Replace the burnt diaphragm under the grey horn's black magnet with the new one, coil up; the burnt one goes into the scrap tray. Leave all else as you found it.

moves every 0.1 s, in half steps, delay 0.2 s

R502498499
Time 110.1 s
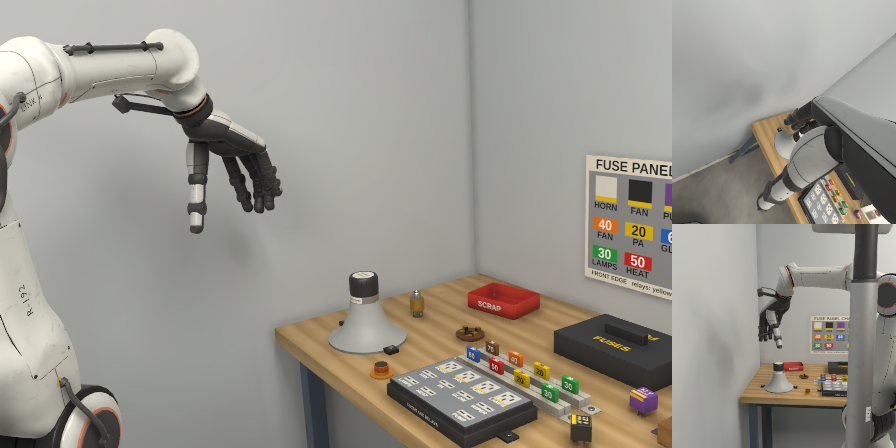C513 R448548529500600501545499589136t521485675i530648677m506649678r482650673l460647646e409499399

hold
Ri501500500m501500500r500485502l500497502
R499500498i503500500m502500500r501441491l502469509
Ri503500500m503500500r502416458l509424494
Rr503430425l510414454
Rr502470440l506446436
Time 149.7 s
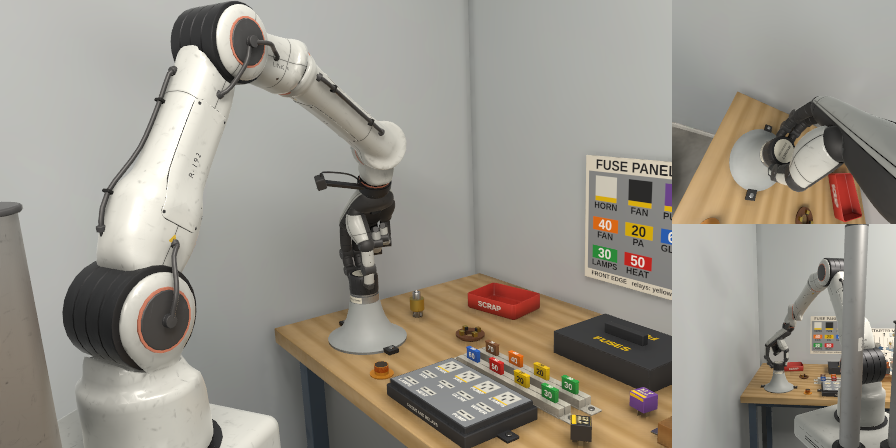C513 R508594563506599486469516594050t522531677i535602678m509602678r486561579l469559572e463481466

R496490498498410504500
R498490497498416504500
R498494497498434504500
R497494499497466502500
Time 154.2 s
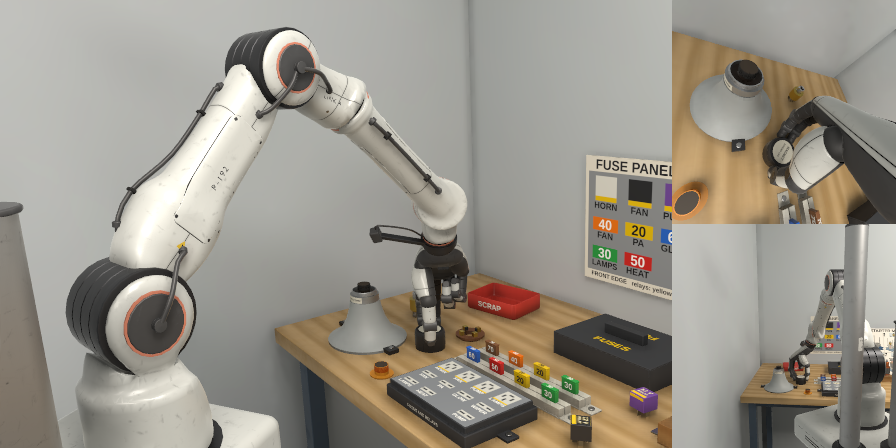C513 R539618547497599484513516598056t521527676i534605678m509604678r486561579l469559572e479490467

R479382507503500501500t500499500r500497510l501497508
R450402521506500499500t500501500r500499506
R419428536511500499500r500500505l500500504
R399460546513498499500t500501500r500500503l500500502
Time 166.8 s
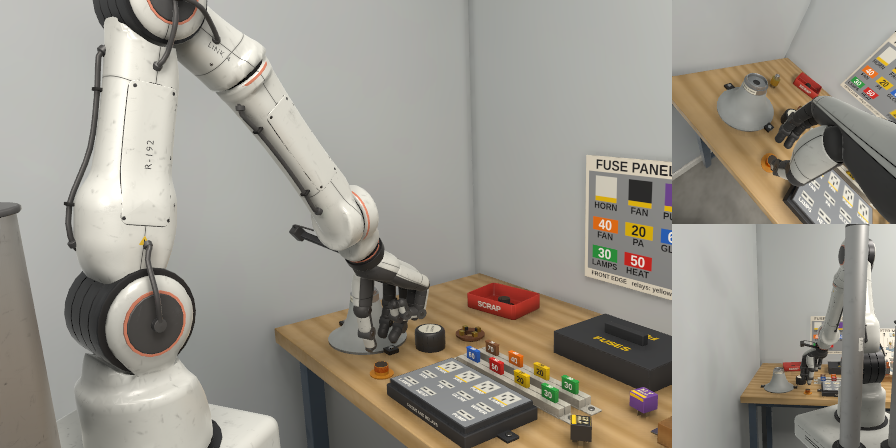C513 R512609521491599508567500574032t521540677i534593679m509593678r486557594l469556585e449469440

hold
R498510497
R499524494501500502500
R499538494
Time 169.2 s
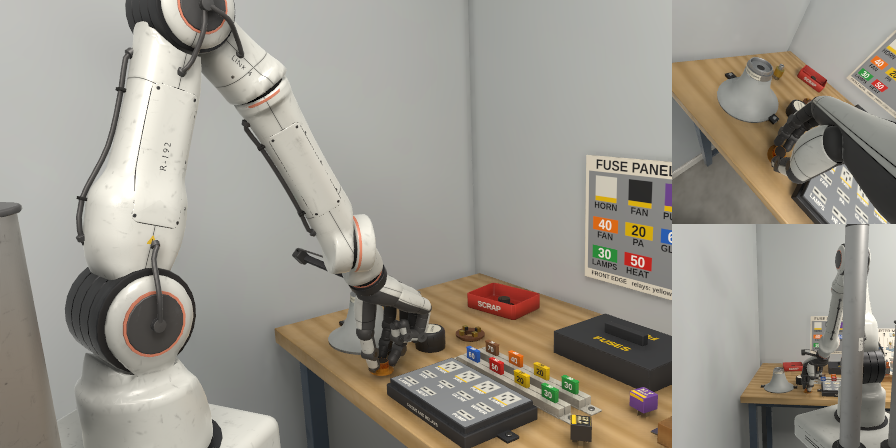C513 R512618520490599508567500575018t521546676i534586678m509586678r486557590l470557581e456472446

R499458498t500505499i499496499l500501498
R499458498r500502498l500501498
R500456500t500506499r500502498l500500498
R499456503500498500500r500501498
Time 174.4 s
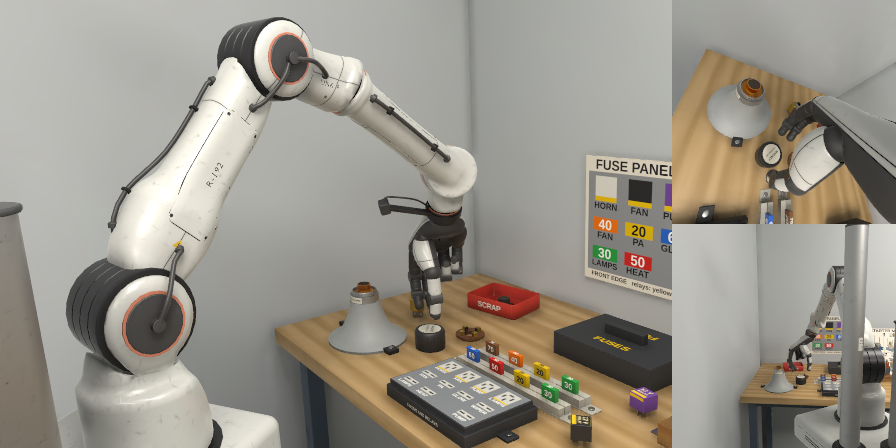C513 R539605547501599484494516599071t521520676i534613678m509613678r486559592l469555584e477487464

Rr500499501l501500500
hold
R497502499t500503500i500497500m500498500
R497516499t501504500i500498500
R496534498t501517498i499492499m500492499r500500497l500500498
R496550498t500502500i500498500m500497500r500499500l501500500
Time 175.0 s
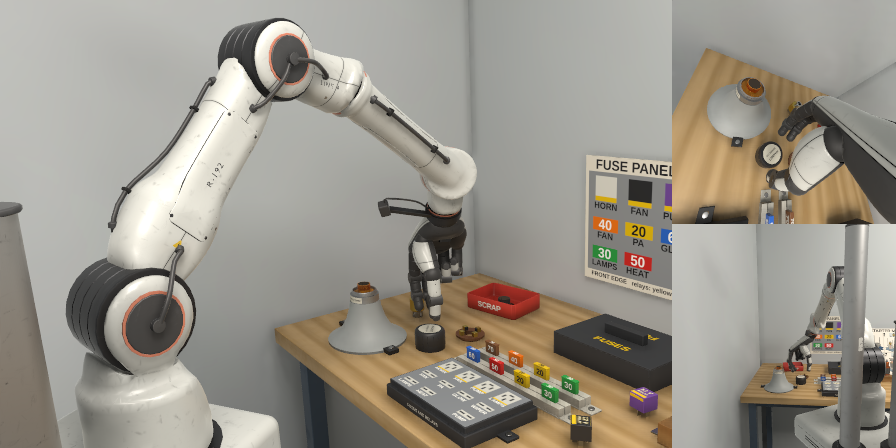C513 R539606547501599485494515599069t521521676i534612678m509612678r486557594l470556585e477487464

R497556499t500511499i499493499m500494499r500500499l500500499
R499550498t500493501i500502501m500502501r500500502l500500501
R499532498t500495501l500500501
R499516498t500494501
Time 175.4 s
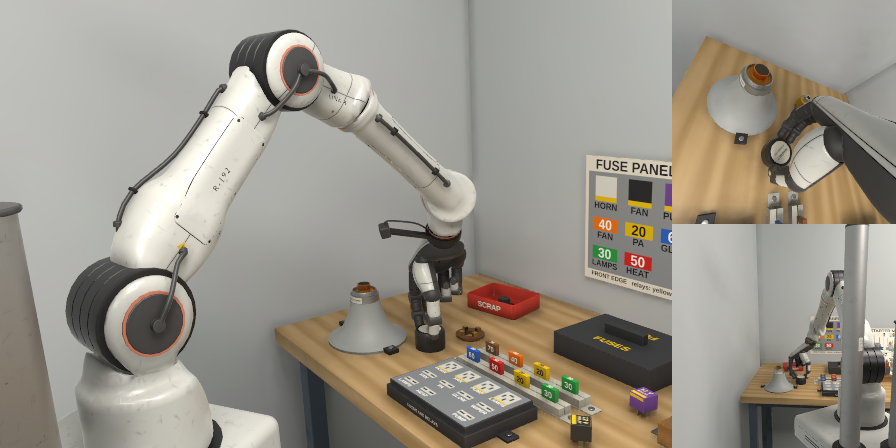C513 R538617547500599484494516599054t522530676i533605677m509606677r486557593l470556584e480491467

Rt500497500
Rt500499500
hold
Rt500504500i500496500m500497500
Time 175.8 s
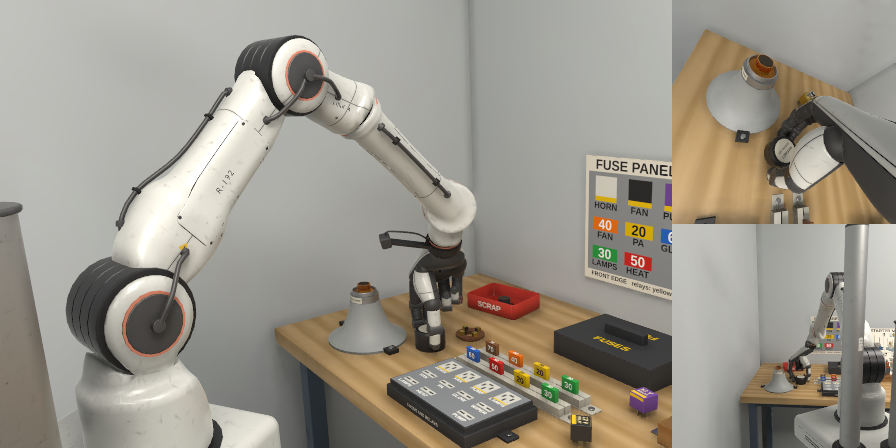C513 R538621547501599484494516599064t521524677i533609678m509609678r486557594l470556585e482493468

Rt500506500i500494500m500495500
Ri500494500m500495500
R499498498500498500500t500505500i500499500m500499500
Rt500506499i500495499m500497499
Rt501521496i499488498m500490497r500500496l501500497
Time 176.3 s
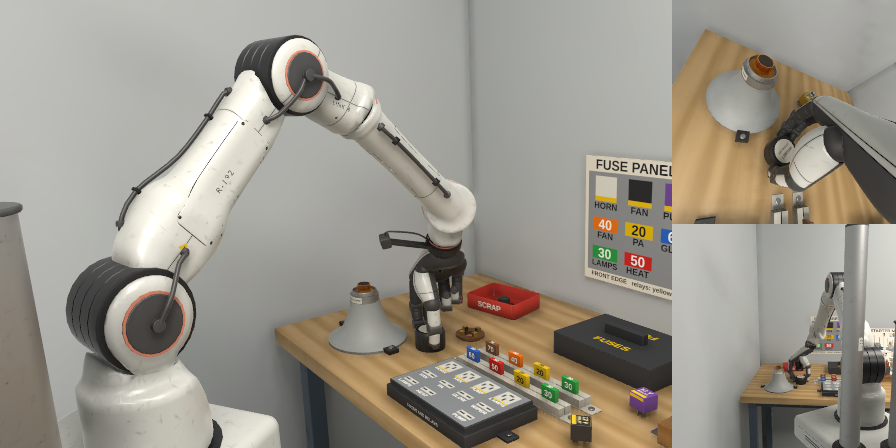C513 R538621547501599484494516599055t522528677i533604679m509605678r486557594l470556585e482493468

R499498498500498500500t503535490i498480495m499482494l501501496
Rt503540488i498478495m499481494r500500496
Rt504541488i498478495m499480494r500500496l501501496
Rr500500496
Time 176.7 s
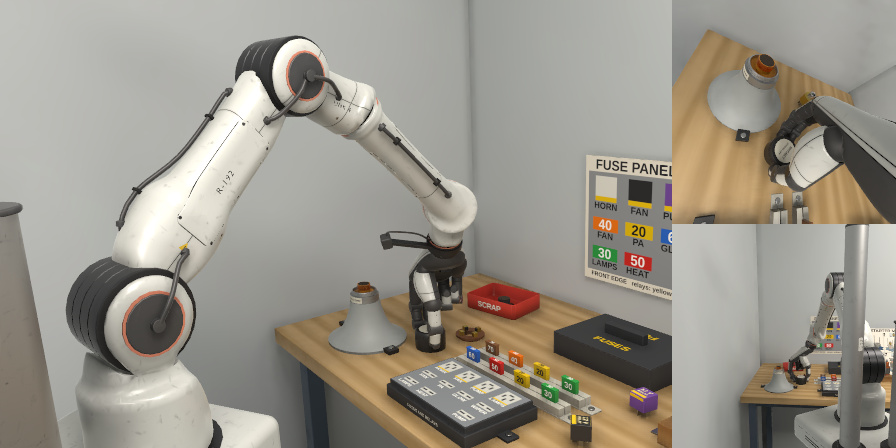C513 R539621547501599484493516598051t521531676i534603678m508603677r486557590l470556581e482493468

R497494499500498500500r500501496l501501497
R497480499m500481494r500501496l500501497
R497460499
R500424500i497477494r500501496l500501497
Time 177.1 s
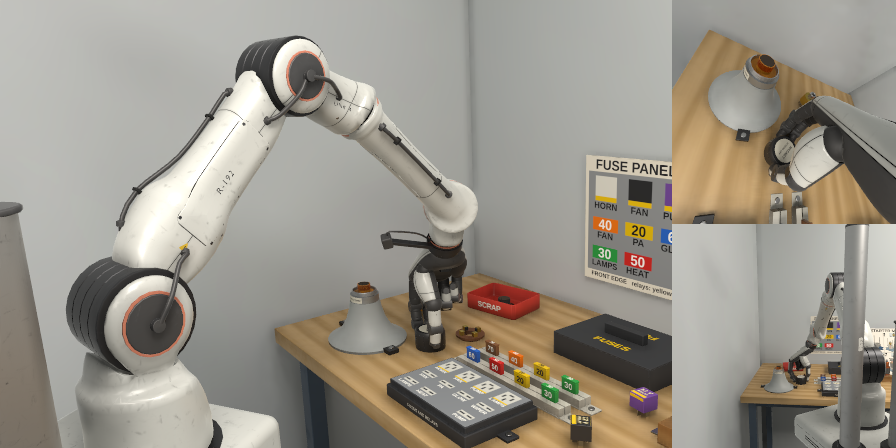C513 R538620547501599485492516598050t521531676i534602678m508603678r486557586l470557578e482493468

R498392501
R491372505500492500500r500501497l500501497
R480370509500480500500r499502498
R461398517500462500500
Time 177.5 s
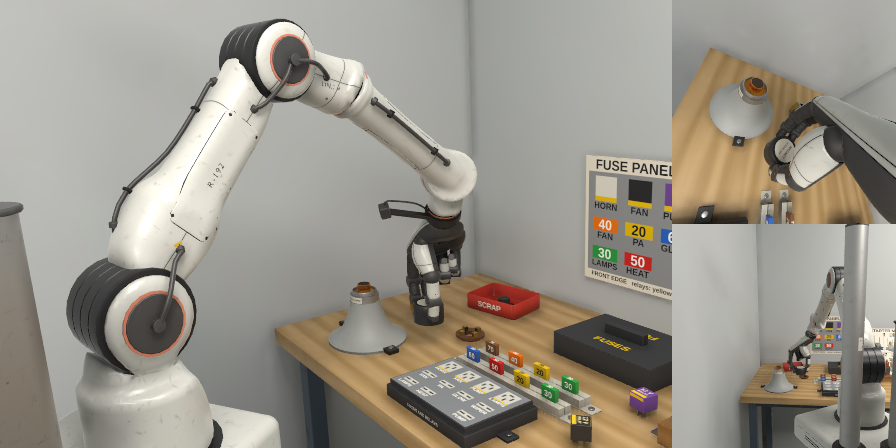C513 R538603547501599485491515598050t521531676i535602678m508603678r486558582l469559574e478488464

R446428526500446500500
R439464530498440501500t505540488r500502499
R437482531499438503500
R438492528499438503500
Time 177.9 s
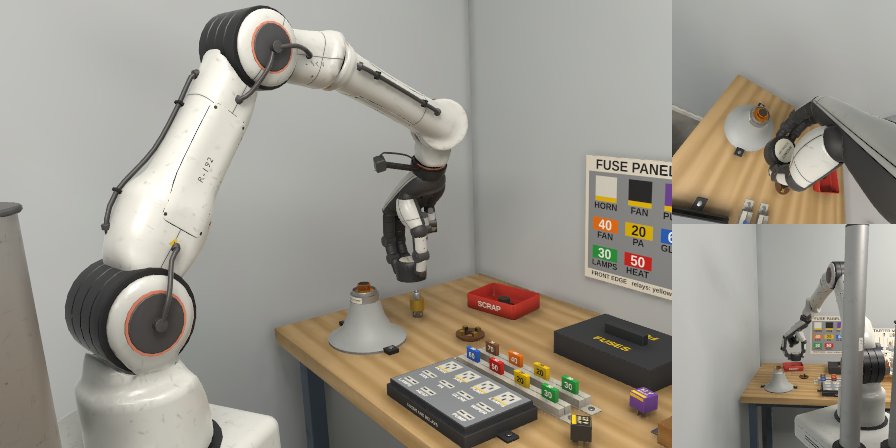C513 R529584552507599487461515591050t521531676i535602678m508603678r486560580l469559573e472484463

R438492528499438503500
R440492527499438503500
R442496528499442503500
R453510522499452503500
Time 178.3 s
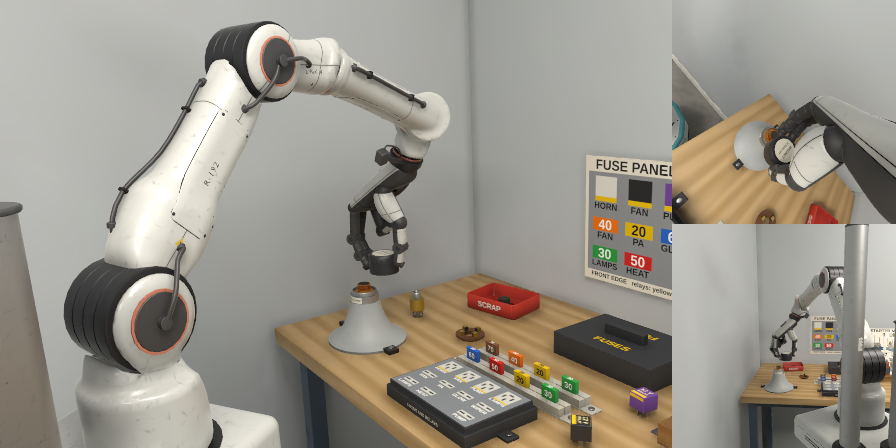C513 R517583558512599491425516564050t521531676i535602678m508603678r486561579l469559572e472488470

R465524515499466503500
R482528508499482503500
R494524501
R498514497
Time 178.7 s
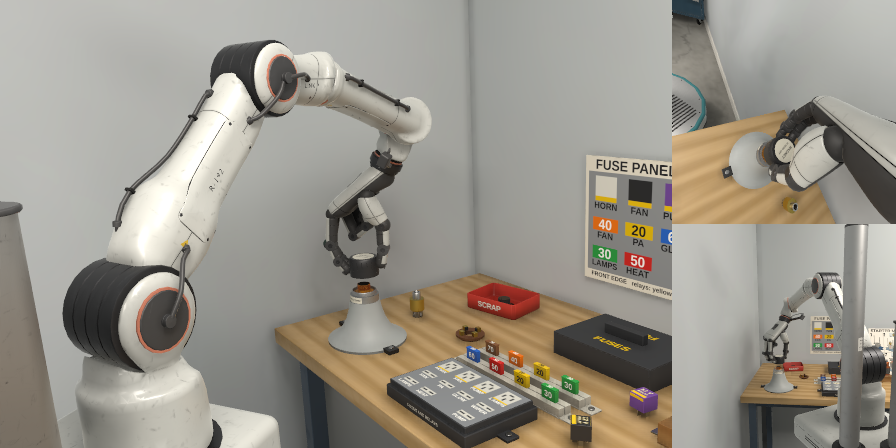C513 R508586563514599495408515537050t521531676i535602678m508603678r486561579l469559572e472493477

hold
hold
hold
hold
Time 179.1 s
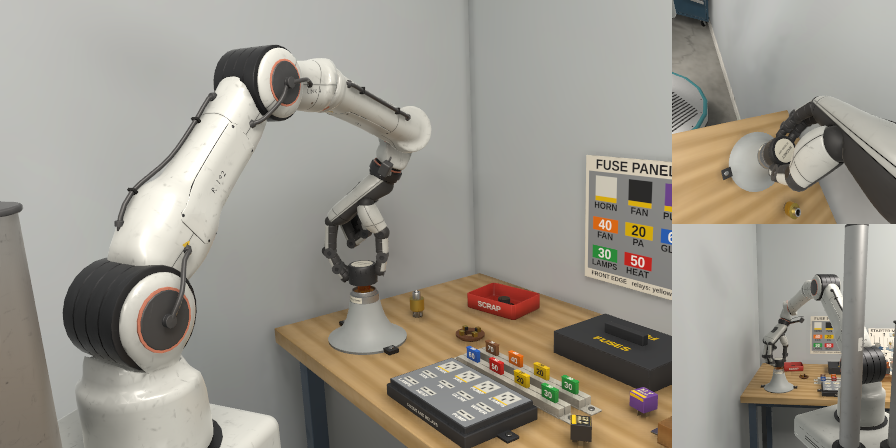C513 R508590563514599494408515536050t521531676i535602678m508603678r486561579l469559572e473494479

R501500497t506540488i496477494
R501504497
R501506497
R499506498
R499506498
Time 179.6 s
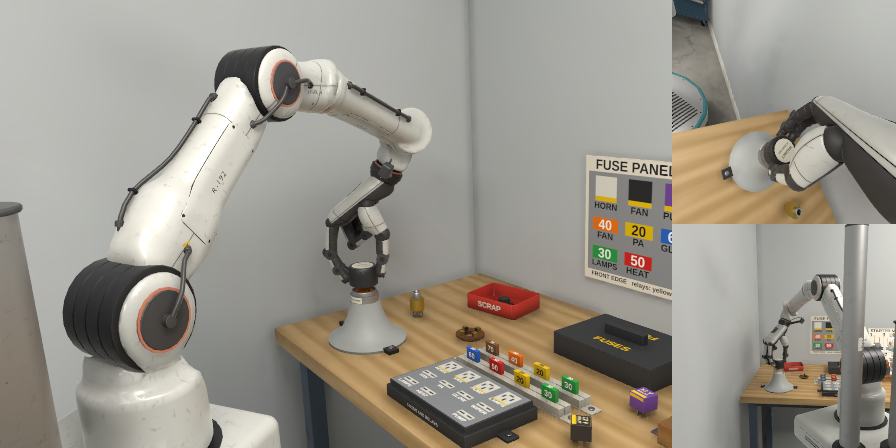C513 R508591563513599494408515536050t522531677i534603678m508602678r486561579l469559572e473495479

R499506498
R499506498
R499506498
R499504498
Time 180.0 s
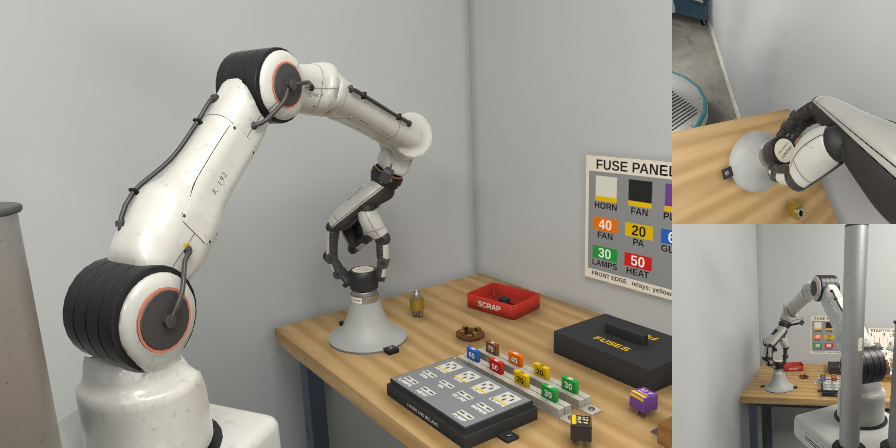C513 R508593563513599494408515536050t523531677i534603678m508602678r486561579l469559572e473495479

R499504498
hold
hold
R499500498502528499500
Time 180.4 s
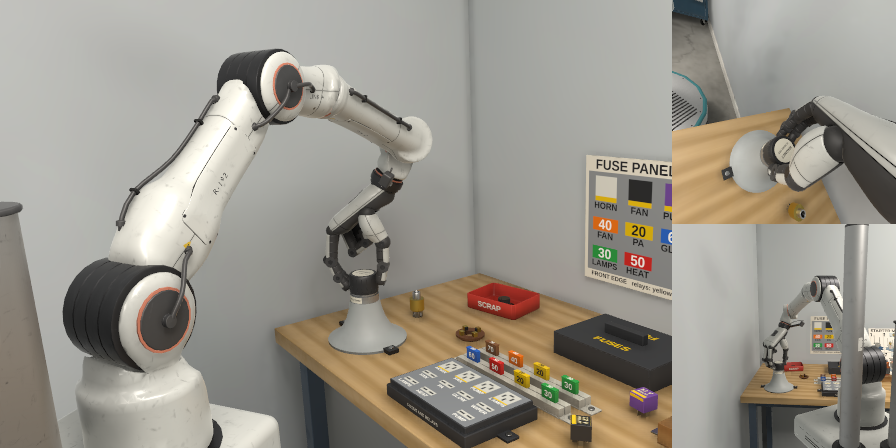C513 R508595563513599494408515536050t523531677i534603678m508602678r486561579l469559572e473496480

R500500500501558497500
R500500500499580498500t503541488
R501500502499590498500
R502500499502590499500
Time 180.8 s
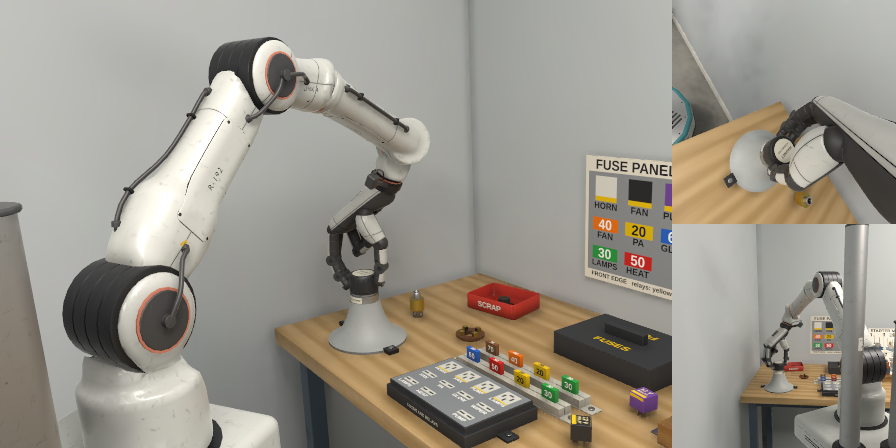C513 R508595563512599490422516560050t523530677i534602678m508602677r486561579l469559572e472492476

R502500499502588499500t503541487m501483495
R502500499501580497500
R501500497501570497500
R501500497501564497500
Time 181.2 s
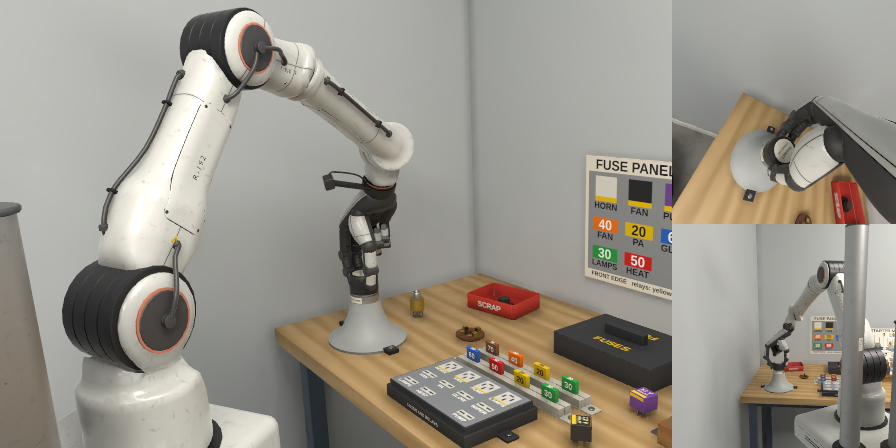C513 R508595563503599485475515596050t522530677i534602678m509602677r486561579l469559572e465483468

R501500497501560497500
R501500497498554497500
R501500497499550498500
R502502496499548498500
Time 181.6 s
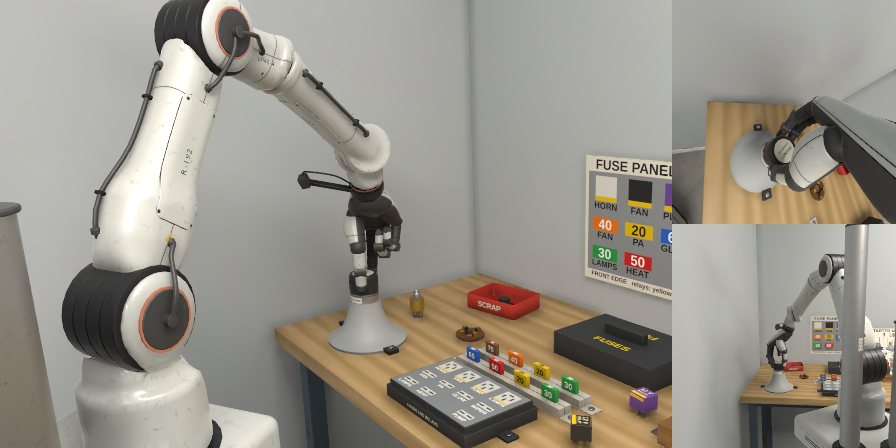C513 R508594563496599486521515597050t522530677i534602678m509602678r486561579l469559572e459478463

R502502496499546498500
R502502496496548498500
R502502496497548499500
R502502496497550499500
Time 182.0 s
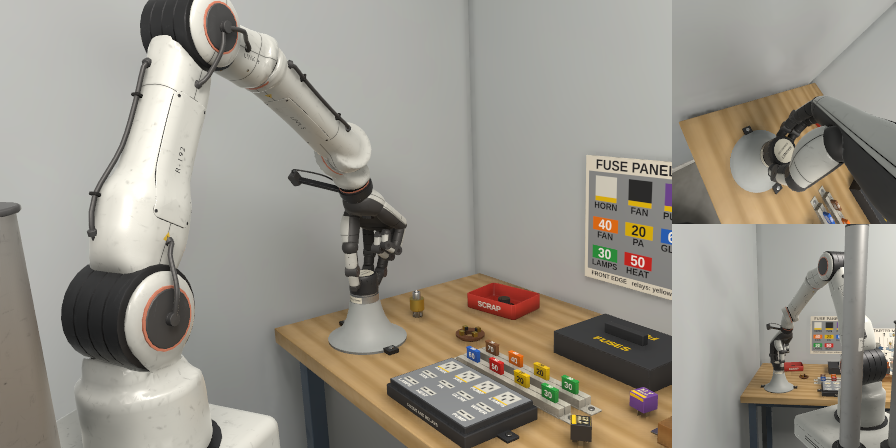C513 R508594563491599489554514583050t522530677i534602678m509602678r486561579l469559572e455477461

R502502496497554499500
R502502495497562499500
R502502495497570499500
R502502495497580499500
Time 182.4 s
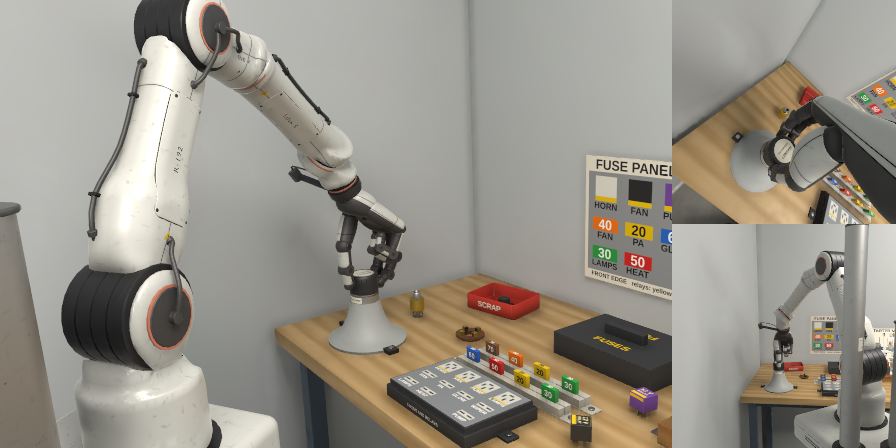C513 R508594563487599493582515555050t522530677i534602678m509602678r486561579l469559572e453477463

R502502495496592500500
R501502493496602500500
R501502493497604502500
R499502494498606501500
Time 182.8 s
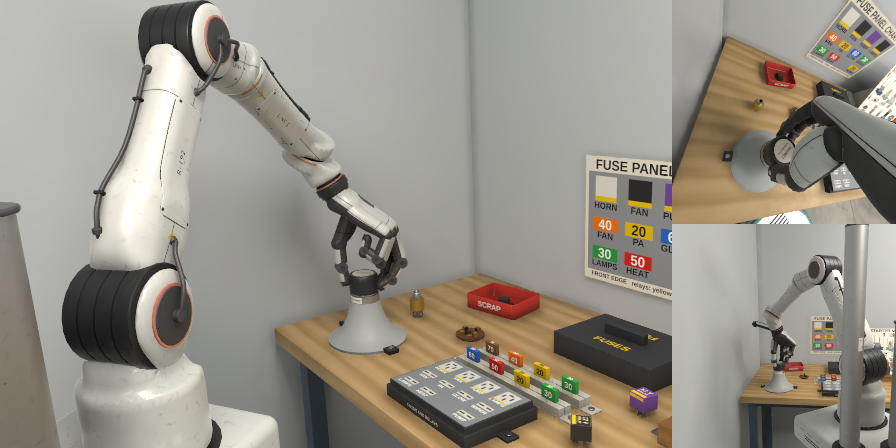C513 R508595563485599502599515496050t522530677i534602678m509602678r486561579l469559572e452480469

R499500494497606502500
R497500495498606504500
R497502495499606503500
R498502497499606503500
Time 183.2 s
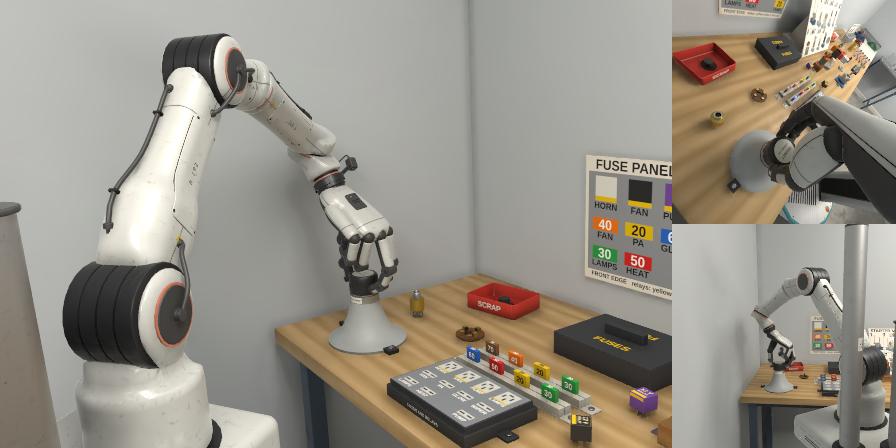C513 R508595563490599512574515434050t521530677i534602678m509602678r486561579l469559572e454489482

R496500498500606504500
R496500498502606503500
R497500499502596503500
R497500499502582503500
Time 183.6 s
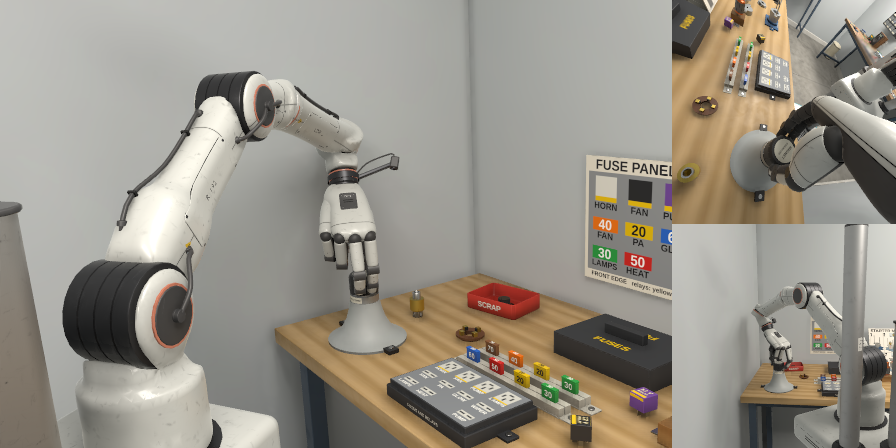C513 R508595563502599516495516401050t521530676i534602678m509602678r486561579l469559572e462502492

R499500498502550503500
R499500498
R499500498503502501500
hold
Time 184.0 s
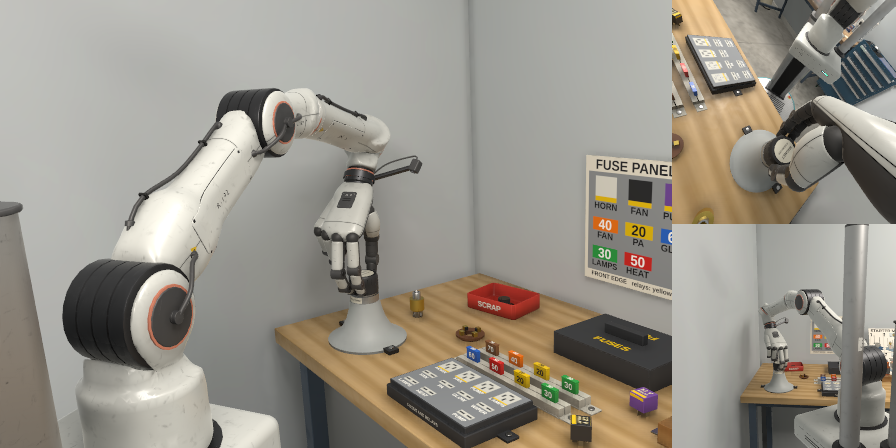C513 R508595563508599513449516416050t521530676i534602678m509602678r486561579l469559572e469509494

hold
R501502497t504532492i497483496m500487496
R502502499t501511498i499494499m500495499
R502502499500498500500t500499500i500501500m500501500
R502502499500492500500t500499500i500501500m500501500
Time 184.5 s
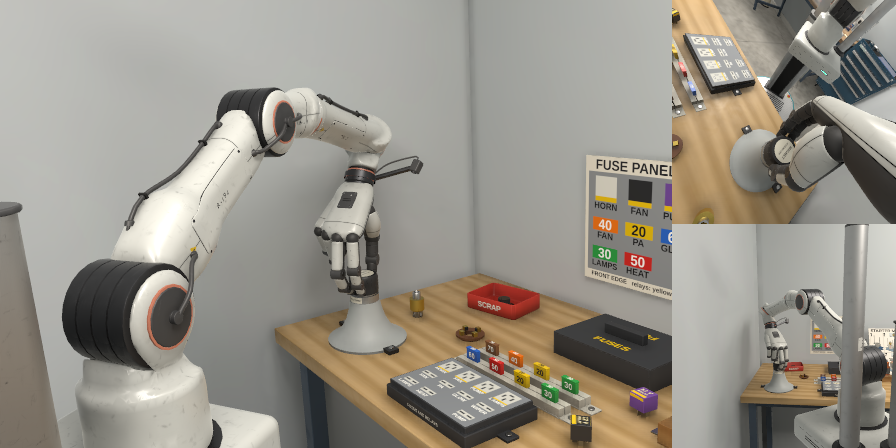C513 R508595563508599514449516416051t521530677i534602678m509602678r486561579l469559572e469509494

R503502498502468499500t500499500i500502500m500502500
R503500498502438499500t500498500i500502500m500502500
R503498498502414499500t500494500i500504500m500504500r500499502l500499502
R503498498500400500500t500496500m500505500r500500505
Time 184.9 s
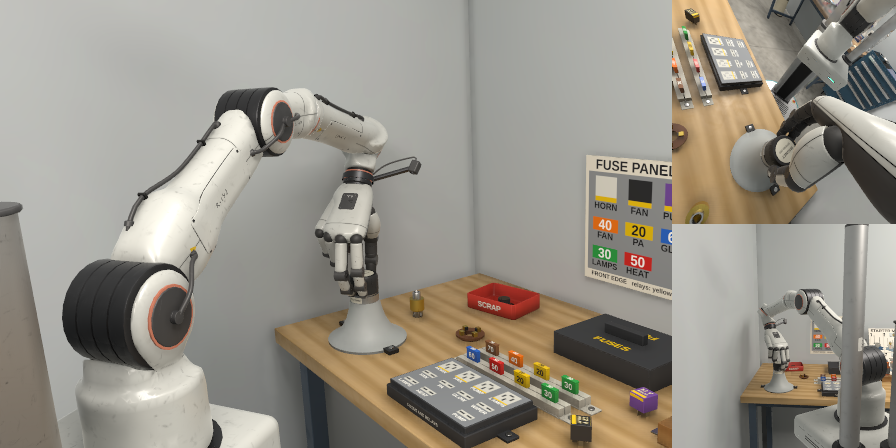C513 R508595563506599514458516411056t522528677i534605678m509605678r486561579l469559572e468508494

R504496495499394498500t500498500i499502500r500499506l501497507
R503496498501394497500t500501500i499500500m500499500r500495507l501499504
R502496499501394497500r500496506l502497505
R503496501501394497500t500501500r500498506l501498504
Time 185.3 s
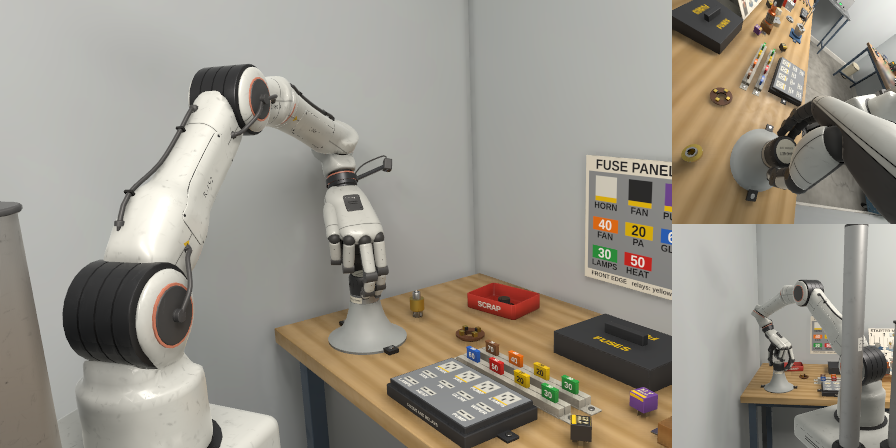C513 R508596563494599515534517408064t521524677i534608678m509610678r486560585l469557577e460500491

R503496501501396497500r500501505l501498504
R503496501501394497500r500500503
R500496500502394499500r500500502l500501502
R500496500502396499500
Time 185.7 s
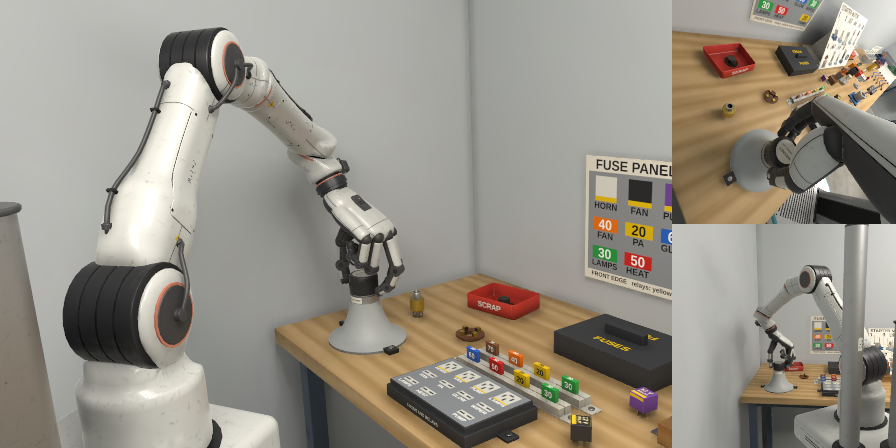C513 R508596563486599508585517450062t522525677i533608678m509608678r486557592l470554582e454487480

R500496500503404498500l500501502
R500496500503414498500
R500494500503424501500
R500494500503432501500
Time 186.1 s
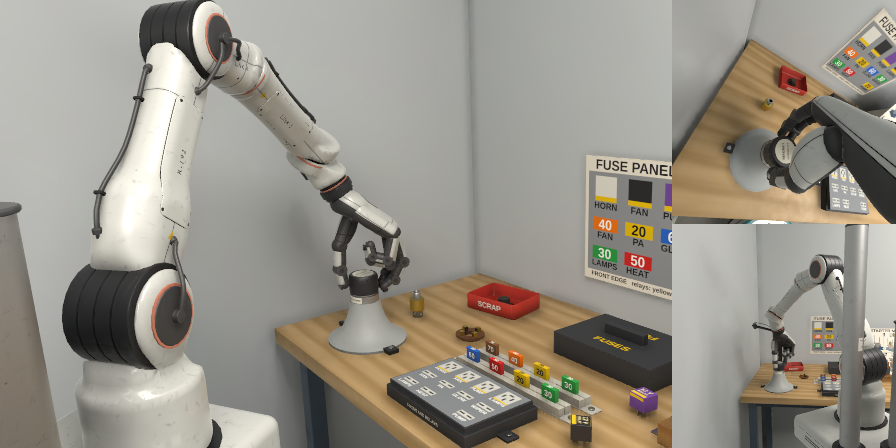C513 R508596563484599495596516524062t522525677i533608678m509608678r486557594l470555584e452479468

R500496500503440501500
R499496498503448501500
R499496498503450501500
R499496498503452501500
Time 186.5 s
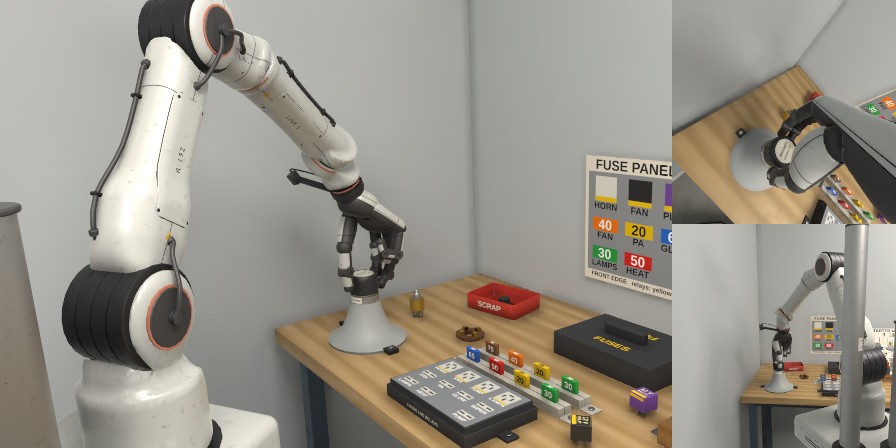C513 R508595563489599488568516572062t522525677i533608678m509608678r486557594l470555585e454477463

R500496500504452502500
R500498500504452502500
R499498498503450501500
R499496498501448502500
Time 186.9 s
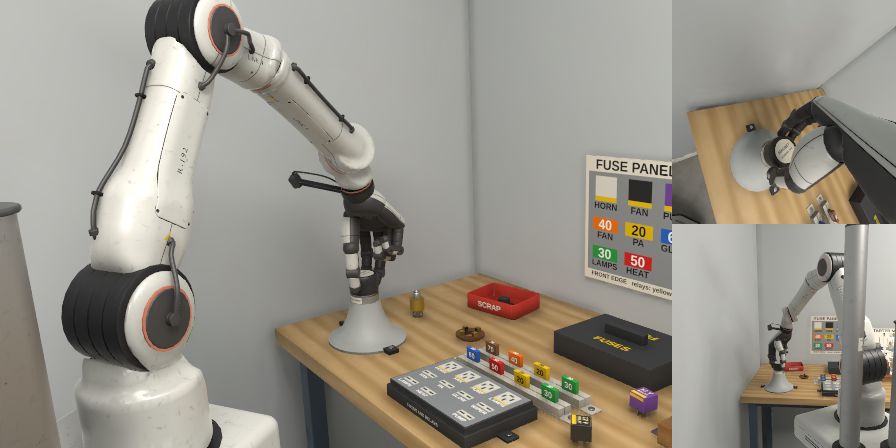C513 R508595563495599485537516592062t522525677i533608678m509608678r486557594l470555585e456477463

R499496498501444502500
R497498499502438503500
R496498498502434503500
R498498497501426502500
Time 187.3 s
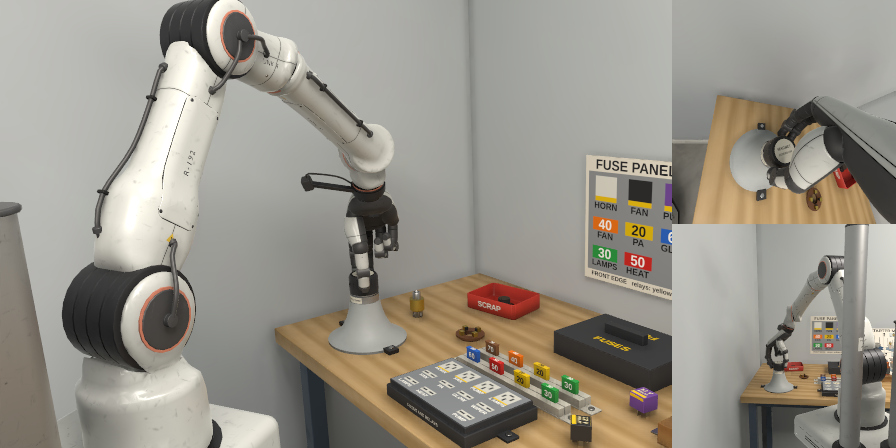C513 R508595563501599484498516599062t522525677i533608678m509608678r486557594l470555585e460479464

R498498497501416502500
R498498497499410503500
R498498497499410503500
R498498497499416503500
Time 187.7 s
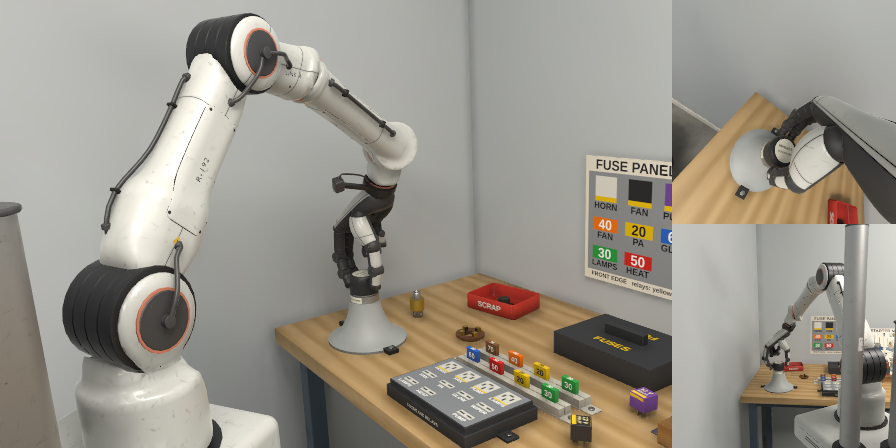C513 R508595563510599488443516581062t522525677i533608678m509608678r486557594l470555585e467485470

R498498497499428503500
R499498498499460503500
hold
hold
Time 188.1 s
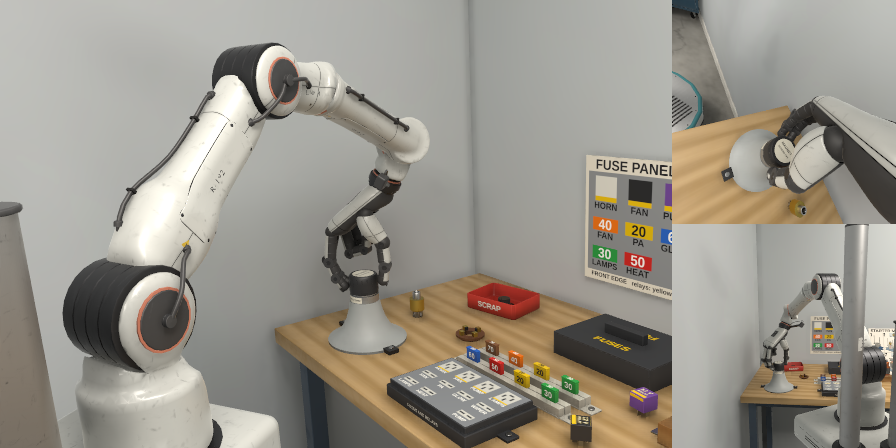C513 R508595563515599496409515537062t522525677i533608678m509608678r486557594l470555585e472494478

hold
hold
hold
R500498496
hold
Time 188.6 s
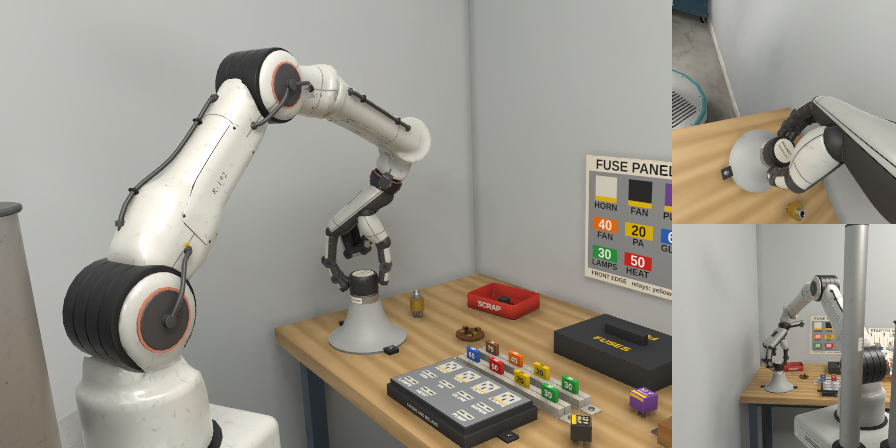C513 R508595563514599495408515536062t522525677i533608678m509608678r486557594l470555585e473495479

hold
hold
R497498499497500499500t500504500i500495500m500496500
Rt500505500i500494500m500495500
R497500499499502498500i500494500m500495500
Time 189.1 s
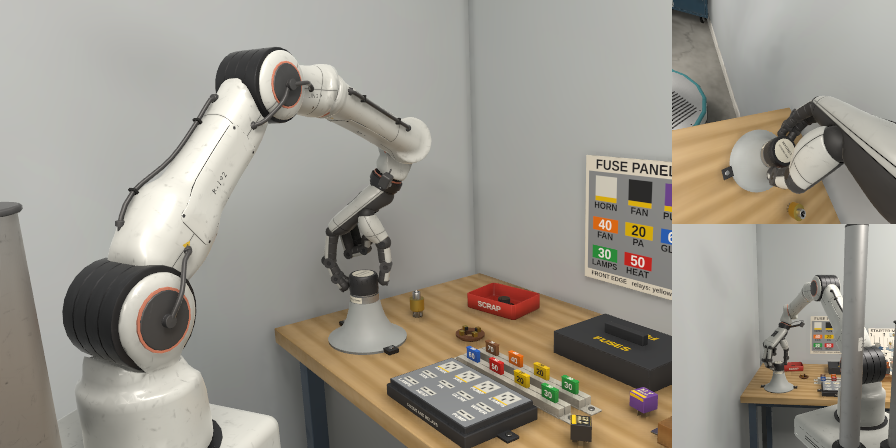C513 R508595563514599495408515536062t522525677i533608678m509608678r486557594l470555585e473495479

R499498498500508500500t500499500i500499500m500495500
R501498497500530500500t500507499i500495499m500497499r500500499l500500499
R502500499500556500500t502524495i499488497m499491497r500501497l501501497
R502498499501578497500t504538490i498482495m499484494r500500496l501501496
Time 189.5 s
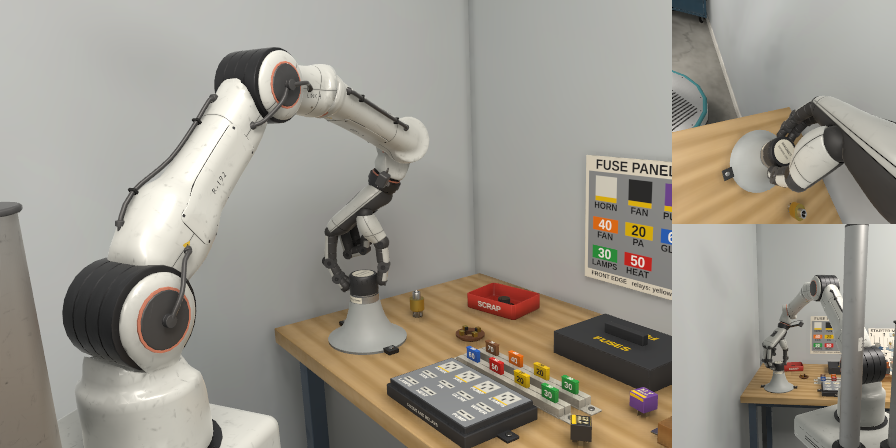C513 R507595563515599494409516537055t521527677i534603679m509603678r486557594l470555585e473495480

R502498499501590497500t505541488i498480495m499482494r500500496l501501496
R502498499501588497500t504541488i498479495m500481494r500500496l501501496
R502498499502584496500r500500496l501501497
R501498497502576496500i497479495r500501496l500501497
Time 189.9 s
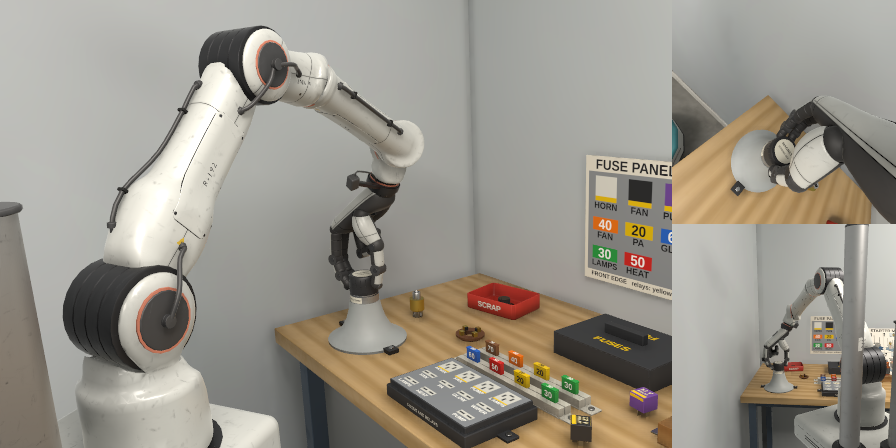C513 R508595563509599486441517579051t521529676i534602678m509602677r486557590l470556581e469487472

R501498497501570497500t505541488r499501496l500500497
R501498497499562498500m499481494r499501496l500501497
R501498497500558496500
R501498497500554496500r500501497l500501497
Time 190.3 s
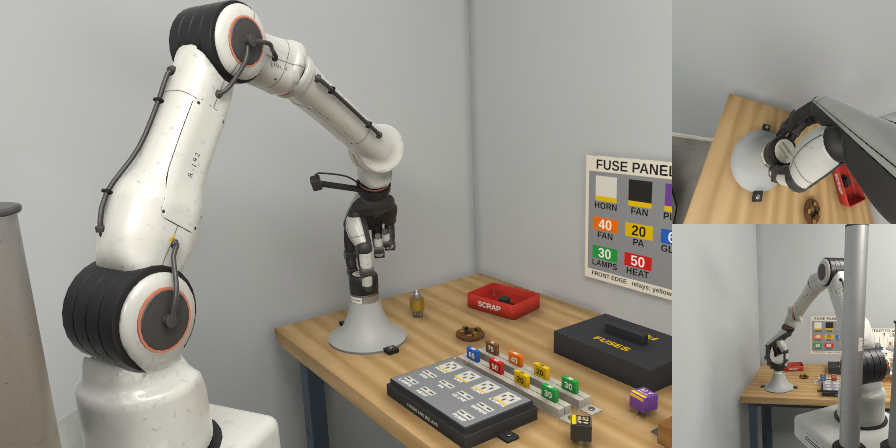C513 R508595563500599484495516599051t521530676i534602678m509602677r486558585l470558577e462480465

R500498496498550497500
R501500497498548497500r500502498l500501498
R501500497499550498500
R500500496497550499500
